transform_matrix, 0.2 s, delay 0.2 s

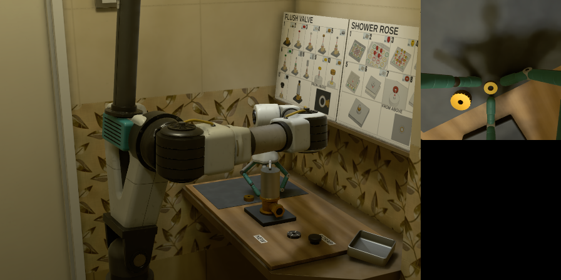R 553 182 -4, 0 0 -100, 36 -93 0, 34, tips 0 -23 167, 21 12 168, -20 12 167. Camera -503 -1278 727, 49 83 -27, 86 -51 -2
matrix: 0.933 0.361 -0.002 0.553 0.361 -0.933 0.000 0.182 -0.002 -0.001 -1.000 -0.004; gripper: 0.034; thumb: 0.000 -0.023 0.167; index: 0.021 0.012 0.168; middle: -0.020 0.012 0.167

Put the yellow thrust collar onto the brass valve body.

gripper: 0.017; thumb: 0.000 -0.014 0.167; index: 0.012 0.008 0.168; middle: -0.013 0.008 0.167
